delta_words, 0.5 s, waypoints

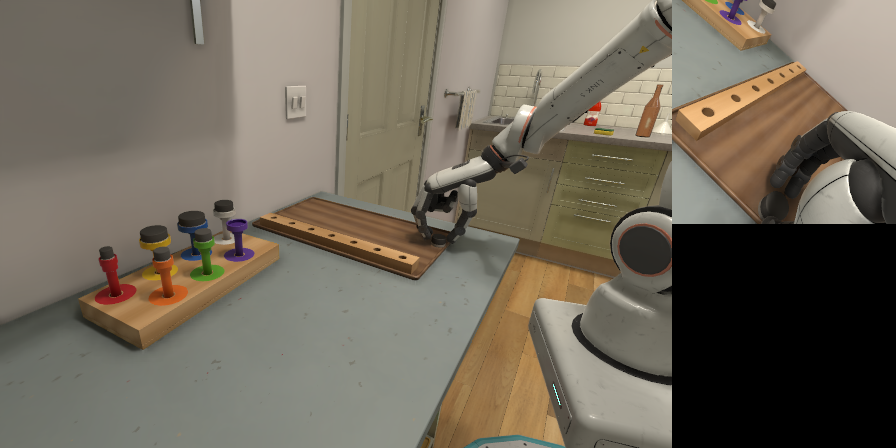R 259 359 808, -4 100 1, -93 -4 37, 33, tips 22 40 175, 34 95 177, 8 95 177, -14 58 92, -30 56 83. Base. Camera 1248, 1 39 92, 100 -3 0

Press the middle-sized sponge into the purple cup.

R down 3 away 1 tipaway 0 open 2t500500502i500497500m500497501r500499502l500499502 B500500500
